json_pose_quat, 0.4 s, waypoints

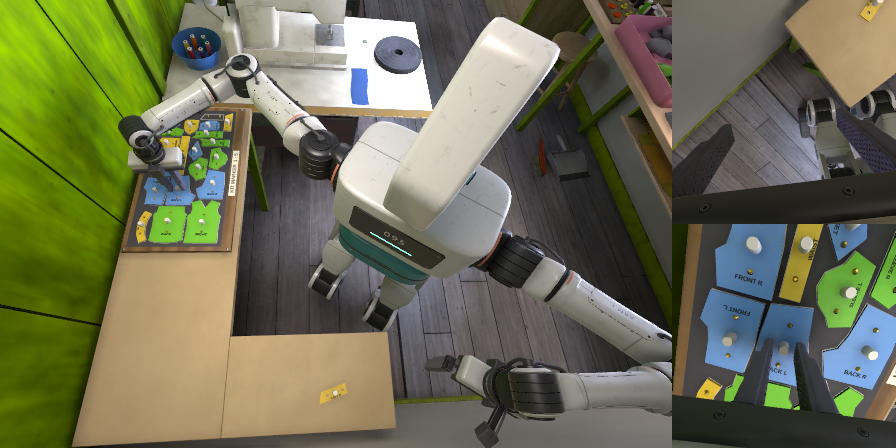R 213 -656 41, 0 0 -100, -64 77 0, 26. L 301 279 200, 0 0 -100, 0 -100 0, 128. Base. Camera 440 -27 958, -39 -14 -91, -51 86 9
{"right": {"position": [0.213, -0.656, 0.041], "rotation": [0.001, -0.340, 0.940, 0.002], "gripper": 0.026}, "left": {"position": [0.301, 0.279, 0.200], "rotation": [0.000, 1.000, 0.000, 0.000], "gripper": 0.128}, "base": [0.000, 0.000, 0.000]}

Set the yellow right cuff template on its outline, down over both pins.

{"right": {"position": [0.228, -0.610, 0.067], "rotation": [0.001, -0.363, 0.932, 0.001]}, "left": {"position": [0.300, 0.280, 0.200]}}
